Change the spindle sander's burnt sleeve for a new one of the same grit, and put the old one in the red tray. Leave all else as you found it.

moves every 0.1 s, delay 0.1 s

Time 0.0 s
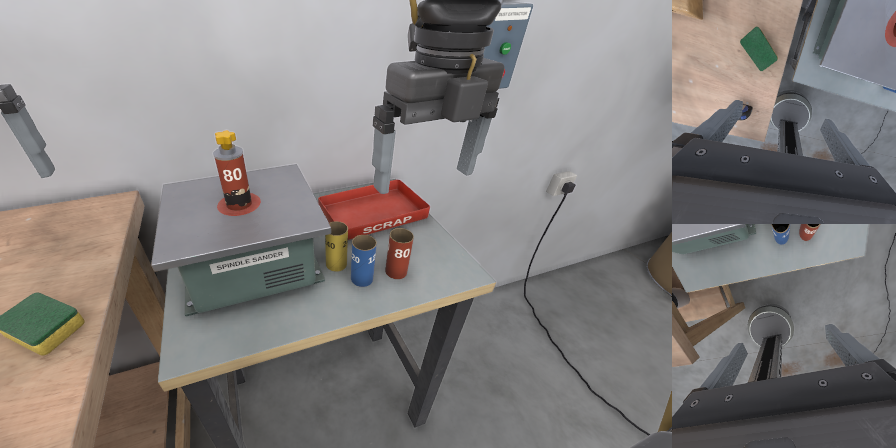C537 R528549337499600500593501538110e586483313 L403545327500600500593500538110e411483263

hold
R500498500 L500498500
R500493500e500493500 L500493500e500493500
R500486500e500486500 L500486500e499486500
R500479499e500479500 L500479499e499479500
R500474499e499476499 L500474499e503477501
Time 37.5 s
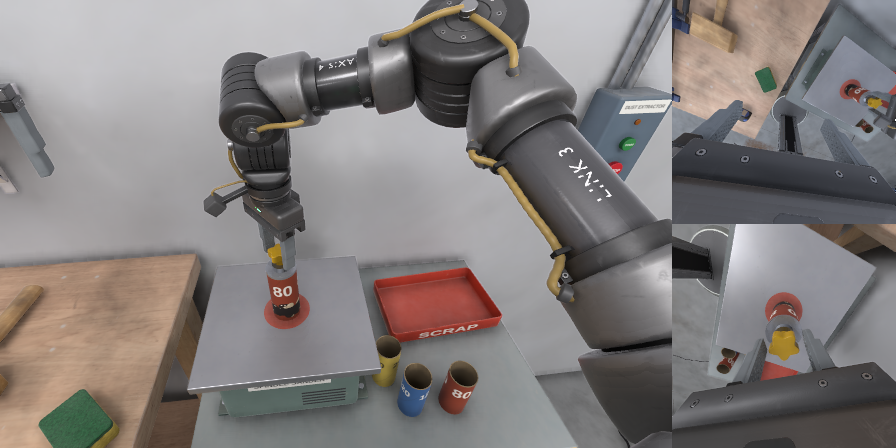C537 R475601357500600500440500580051e533515338 L403544327500600500593500538110e411483263

R501500500500557500500e499497498
R500500499500556500500
R500500499500556500500e500498499
R500500499500545500500
R501500500500524500500
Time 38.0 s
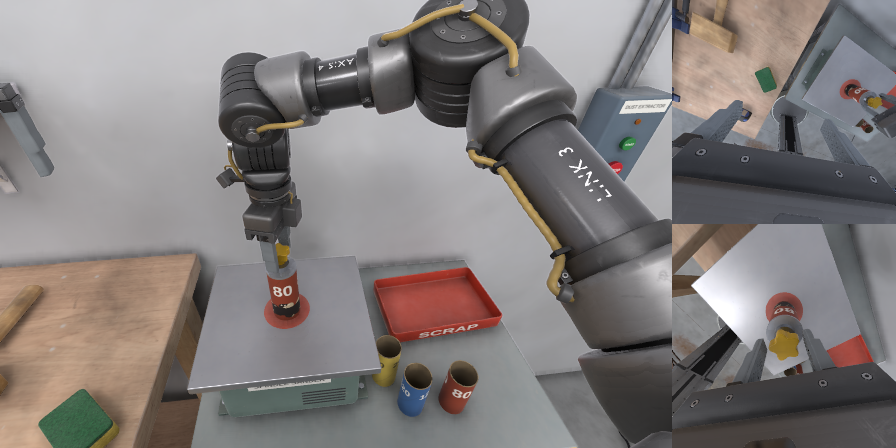C537 R475601357500600500522500598051e532515338 L403544327500600500593500538110e412483263

R500500500500508500500
hold
R500500500500500500460
R500500500500499500460
R500500500500499500460
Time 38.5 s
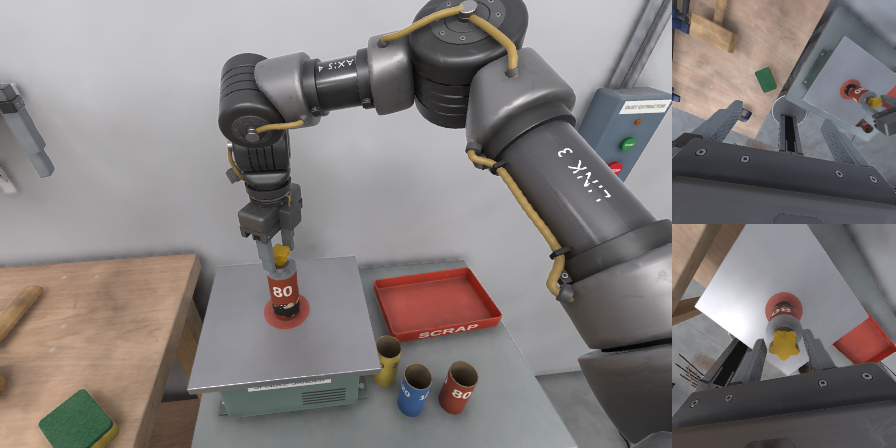C537 R475601357500600500543500590051e532516338 L403544327500600500593500538110e411483263

R500500500500500500460
R501500501500500500464
R501500501500500500500
R501500501500489500500
R501500501500468500500e499491495
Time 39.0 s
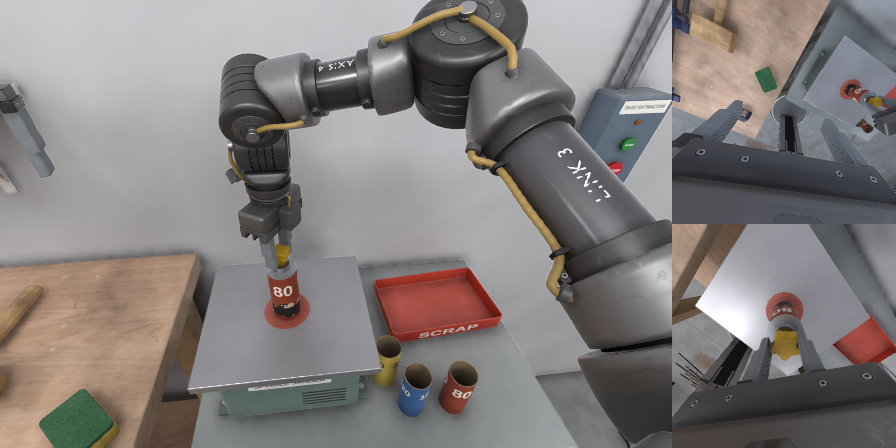C537 R475601357500600500541500591035e533516338 L403544327500600500593500538110e411483263

R502500501500451500500
R502500501500444500500
R502500501500443500500
R502500501500443500500e497486492
R501500501500443500500
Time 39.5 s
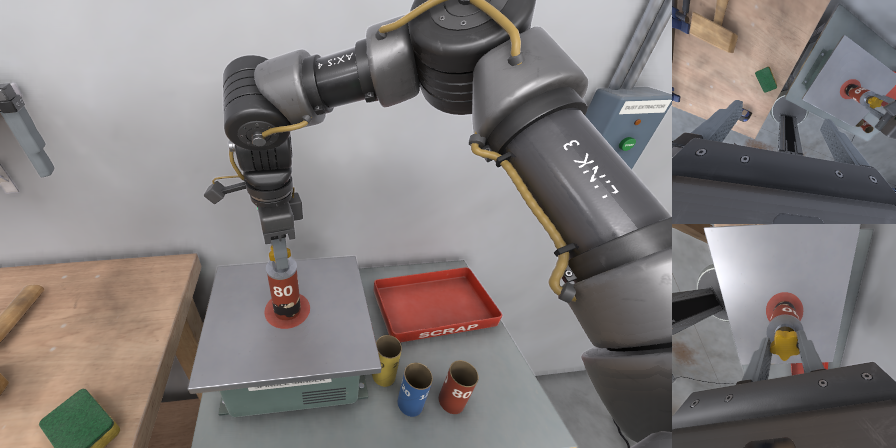C537 R476601357500600500461500592035e532511336 L403544327500600500593500538110e412483263

R501500502500443500500e498492494
R501499502500442500500
R501499502500442500500e500500500
R501500502500443500500e501501501
R501499502500444500500e500501501
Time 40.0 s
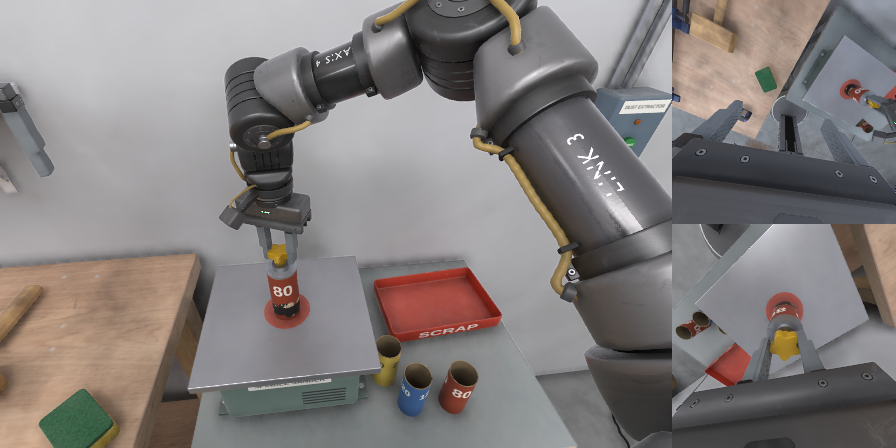C537 R476601357500600500402500519035e531508333 L403544327500600500593500538110e412483263

R500499502500444500500e500501500
R500499502500443500500
R500499502500443500500e499500500
R500499502500443500500
R500499501500443500500e499501501
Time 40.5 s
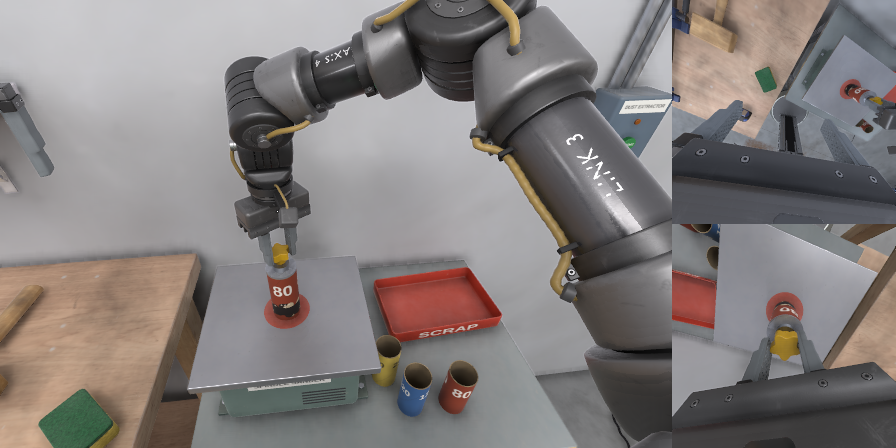C537 R476601357500600500428500430035e531508333 L403544327500600500593500538110e412483263

R500499501500444500500e499500500
R499499501500443500500e499500500
R499499501501443500500e499500499
R500498501500444500500e499499499
R500498500500443500500e500499499
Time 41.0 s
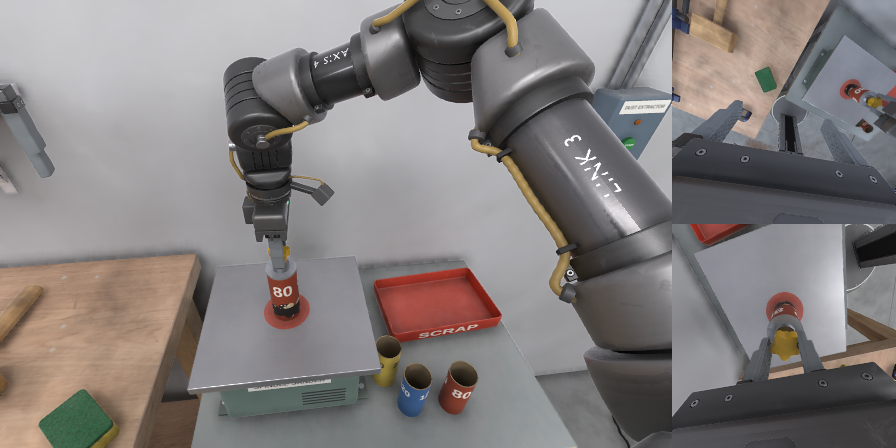C537 R475601357500600500517500401035e530508333 L403544327500600500593500538110e411483263

R500497500501444500500e499498499
R500497500500443500500e499499499
R500496500500444500500
R500496500501443500500
R500496500501455500500
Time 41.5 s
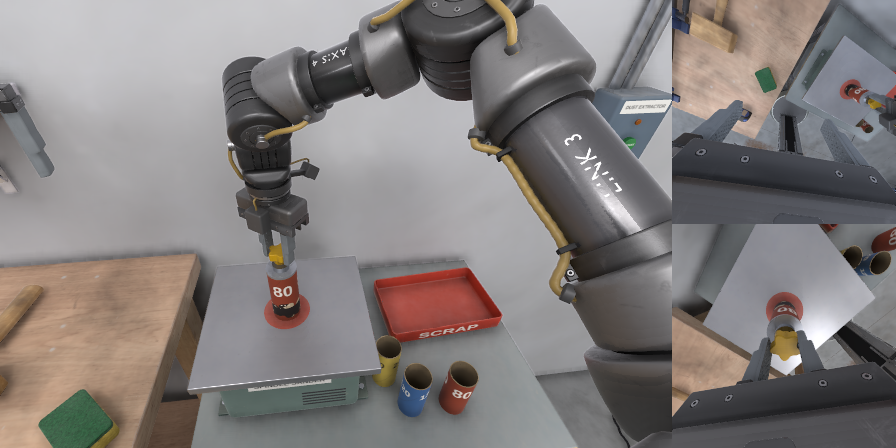C537 R475601357500600500590500457035e530507332 L403544327500600500593500538110e411483263

R501496500500475500500
hold
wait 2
R501496500501500500516
hold
hold
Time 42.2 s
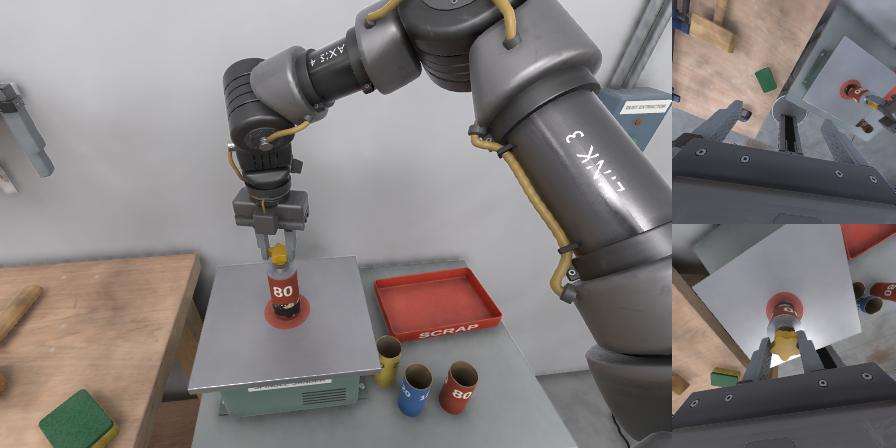C537 R475601357500600500599500488035e529505331 L403545327500600500593500538110e412483263

R501496500500501500500
hold
hold
R499500500500503500500
R499500500500521500500
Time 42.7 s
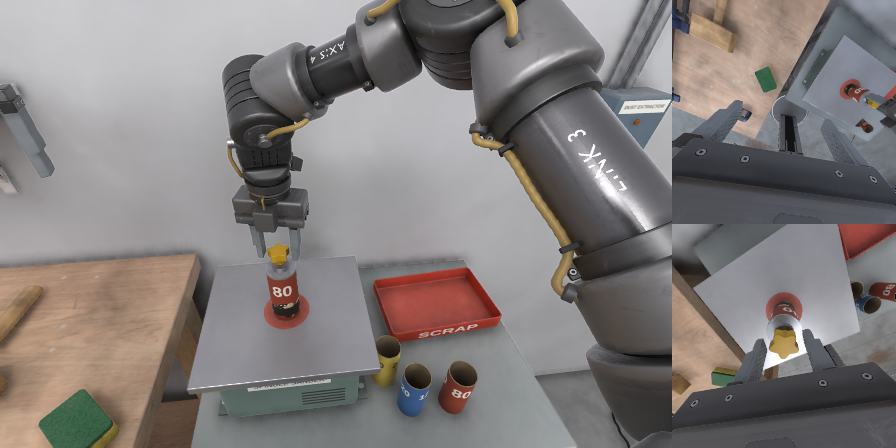C537 R475600357500600500599500488051e529504331 L403544327500600500593500538110e411483263

R500500500500541500500
R501501499500552500500
R501501499500555500500
R501500500500555500500
R501500500500555500500
